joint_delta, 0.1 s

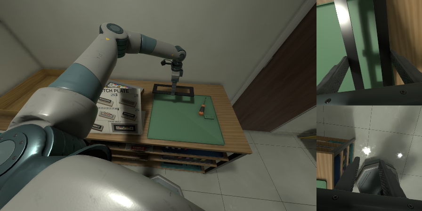R joints 107 89 -100 125 -86 95 -74, 405 -498 240, 0 1 -100, -94 -35 -1, 44. L joints 98 27 -117 75 -77 69 153, 720 212 124, 1 0 -100, 95 32 1, 95. Torso joints 764. Base. Head 27 50. Camera 124 32 665, 57 29 -77, 45 -89 0

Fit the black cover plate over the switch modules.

R500500500499500500499500 L526594479553496499429490 B500500500
